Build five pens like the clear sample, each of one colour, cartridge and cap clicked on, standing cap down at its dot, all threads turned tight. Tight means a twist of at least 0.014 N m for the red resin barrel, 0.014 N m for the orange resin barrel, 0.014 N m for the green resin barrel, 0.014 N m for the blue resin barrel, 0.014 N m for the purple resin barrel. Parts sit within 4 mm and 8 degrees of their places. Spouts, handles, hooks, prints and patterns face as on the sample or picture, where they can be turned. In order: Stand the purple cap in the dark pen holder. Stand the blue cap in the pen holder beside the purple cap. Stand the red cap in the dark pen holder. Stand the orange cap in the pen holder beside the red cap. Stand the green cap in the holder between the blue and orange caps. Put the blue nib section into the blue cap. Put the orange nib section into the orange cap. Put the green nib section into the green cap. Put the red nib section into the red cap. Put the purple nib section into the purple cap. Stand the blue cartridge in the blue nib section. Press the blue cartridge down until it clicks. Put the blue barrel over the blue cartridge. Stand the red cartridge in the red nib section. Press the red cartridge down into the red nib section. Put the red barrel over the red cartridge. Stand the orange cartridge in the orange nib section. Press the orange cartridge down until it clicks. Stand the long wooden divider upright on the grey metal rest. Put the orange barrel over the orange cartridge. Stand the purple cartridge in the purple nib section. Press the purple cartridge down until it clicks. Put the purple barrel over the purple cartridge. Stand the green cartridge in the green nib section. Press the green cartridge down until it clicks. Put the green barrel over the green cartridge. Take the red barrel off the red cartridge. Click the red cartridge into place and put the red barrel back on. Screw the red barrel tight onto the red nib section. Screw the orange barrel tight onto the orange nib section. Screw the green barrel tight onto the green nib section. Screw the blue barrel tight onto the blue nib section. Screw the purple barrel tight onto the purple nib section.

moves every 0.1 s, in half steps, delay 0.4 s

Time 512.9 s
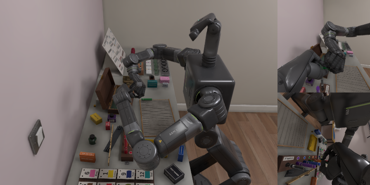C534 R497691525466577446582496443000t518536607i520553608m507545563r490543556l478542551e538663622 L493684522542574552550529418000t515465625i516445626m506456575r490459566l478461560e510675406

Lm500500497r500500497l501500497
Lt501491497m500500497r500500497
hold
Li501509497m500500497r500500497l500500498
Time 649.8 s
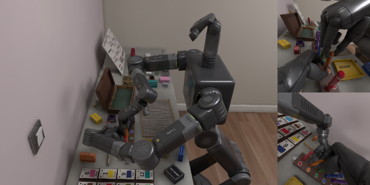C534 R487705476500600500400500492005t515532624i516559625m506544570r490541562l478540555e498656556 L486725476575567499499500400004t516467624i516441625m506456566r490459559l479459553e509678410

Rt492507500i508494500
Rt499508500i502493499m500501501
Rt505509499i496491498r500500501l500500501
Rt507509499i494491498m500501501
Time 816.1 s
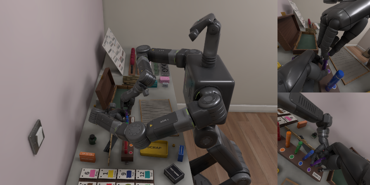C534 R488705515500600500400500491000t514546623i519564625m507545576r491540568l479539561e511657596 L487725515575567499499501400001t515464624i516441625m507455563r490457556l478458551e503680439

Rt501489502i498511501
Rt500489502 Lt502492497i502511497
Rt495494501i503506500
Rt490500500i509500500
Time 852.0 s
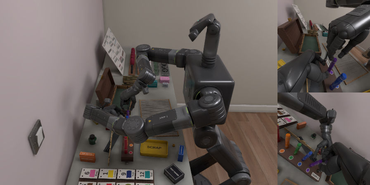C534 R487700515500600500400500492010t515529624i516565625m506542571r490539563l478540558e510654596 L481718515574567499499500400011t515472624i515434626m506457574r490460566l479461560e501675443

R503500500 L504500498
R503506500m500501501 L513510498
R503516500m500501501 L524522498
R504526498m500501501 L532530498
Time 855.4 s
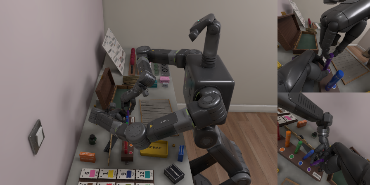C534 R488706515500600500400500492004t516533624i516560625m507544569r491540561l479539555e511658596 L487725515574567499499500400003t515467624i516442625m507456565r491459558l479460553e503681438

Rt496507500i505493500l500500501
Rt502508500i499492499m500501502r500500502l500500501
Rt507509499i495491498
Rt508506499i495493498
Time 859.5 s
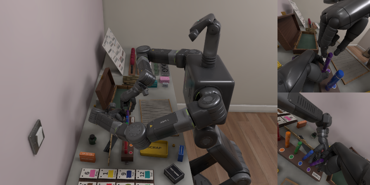C534 R487704515500600500400500492011t515528625i515565625m506544574r490540566l479539560e511656596 L487725515574567499499500400011t515472624i515435626m507457573r490460565l478461557e503680439

L472466501
L476470499
L487482499
hold
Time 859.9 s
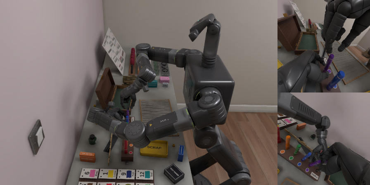C534 R488699515500600500400500492011t515528625i515565625m506544574r490540566l479539560e510653596 L484722514574567499499500400011t515472624i515435626m506457574r490460566l479461559e502679440

hold
R501496499 L503496497
R502482504t500495500i500506500 L496480496t500505500i500495499e494482500
R499462513t500491500i500509500 L488458489t500508500i500491499
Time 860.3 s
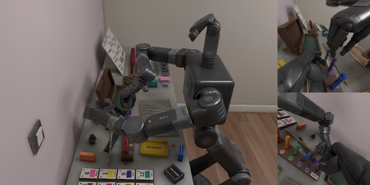C534 R487699515500600500400500492011t515528625i515565625m506544574r490540566l479539560e510653596 L480718515574567499499500400011t515472624i515435626m506457574r490460566l479461559e501676443

R494442530 L487422479
R490434543 L492394468
R490440543 L495380462
R495456531 L499386460e488448455
R499476516 L501412470
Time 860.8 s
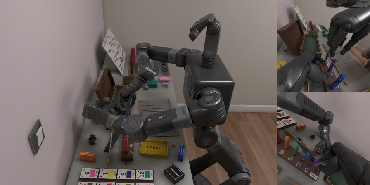C534 R487695516500600500400500492020t515522625i515571625m506544574r490540566l479539560e511650599 L479713513574567499499500400020t515478624i516429625m506457574r490460566l479461559e499672441

L501438479501502499500
L501468490
hold
hold
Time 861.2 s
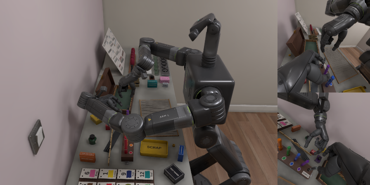C534 R485684524500600500400500492025t515519624i515574625m506544574r490540566l479539560e516645605 L478691507574567499499500400024t515480624i515426625m506457574r490460566l479461559e497662432

R501498499
hold
hold
hold
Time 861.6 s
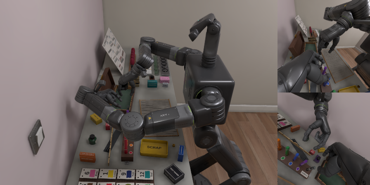C534 R485684524500600500400500492025t515519624i515574625m506544574r490540566l479539560e516645605 L477685505575567499498500400024t515480624i515426625m506457574r490460566l479461559e497661431

hold
L501498499
hold
hold
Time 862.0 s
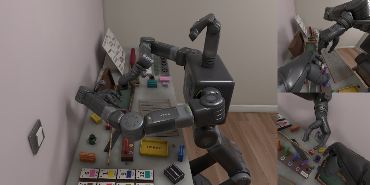C534 R485684524500600500400500492025t515519625i515574625m506544574r490540566l479539560e516645605 L477685505575567499498500400024t515480624i515426625m506457574r490460566l479461559e497661431

hold
hold
hold
hold
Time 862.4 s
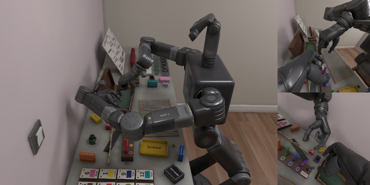C534 R485684524500600500400500492025t515519624i515574625m506544574r490540566l479539560e516645605 L477686505575567499498500400024t515480624i515426625m506457574r490460566l479461559e497661431

done
